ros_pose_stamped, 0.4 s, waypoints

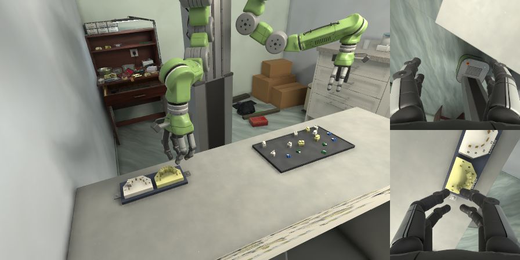R 342 -491 90, 2 -13 -99, -99 -16 0, 18, tips 18 -17 147, 18 17 147, -18 17 147, -18 -17 146. L 399 381 122, 0 0 -100, 23 -97 0, 126, tips 18 74 147, 18 -74 147, -18 -74 147, -18 74 147. Base. Camera 843 -742 504, -73 47 -50, 57 81 -7
right_pose: {position: {x: 0.3424, y: -0.4912, z: 0.0898}, orientation: {x: 0.759, y: -0.647, z: 0.050, w: 0.043}}
right_gripper: {position: 0.0177}
right_thumb: {thumb_x: 0.0184, thumb_y: -0.0167, thumb_z: 0.1467}
right_index: {index_x: 0.0184, index_y: 0.0170, index_z: 0.1468}
right_middle: {middle_x: -0.0184, middle_y: 0.0174, middle_z: 0.1465}
right_ring: {ring_x: -0.0184, ring_y: -0.0173, ring_z: 0.1464}
left_pose: {position: {x: 0.3993, y: 0.3805, z: 0.1219}, orientation: {x: -0.993, y: -0.115, z: 0.000, w: 0.002}}
left_gripper: {position: 0.1261}
left_thumb: {thumb_x: 0.0184, thumb_y: 0.0740, thumb_z: 0.1466}
left_index: {index_x: 0.0184, index_y: -0.0741, index_z: 0.1465}
left_middle: {middle_x: -0.0184, middle_y: -0.0741, middle_z: 0.1465}
left_ring: {ring_x: -0.0184, ring_y: 0.0741, ring_z: 0.1465}
base: {forward: 0.0000, left: 0.0000, turn_left: 0.000}

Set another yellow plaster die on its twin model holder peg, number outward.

right_pose: {position: {x: 0.3673, y: -0.3646, z: 0.0901}, orientation: {x: 0.552, y: -0.826, z: 0.061, w: 0.093}}
right_gripper: {position: 0.0180}
right_thumb: {thumb_x: 0.0184, thumb_y: -0.0168, thumb_z: 0.1467}
right_index: {index_x: 0.0184, index_y: 0.0174, index_z: 0.1466}
right_middle: {middle_x: -0.0184, middle_y: 0.0173, middle_z: 0.1463}
right_ring: {ring_x: -0.0184, ring_y: -0.0174, ring_z: 0.1463}
left_pose: {position: {x: 0.3993, y: 0.3803, z: 0.1220}, orientation: {x: -0.993, y: -0.115, z: 0.000, w: 0.001}}
base: {forward: 0.0001, left: 0.0000, turn_left: 0.000}
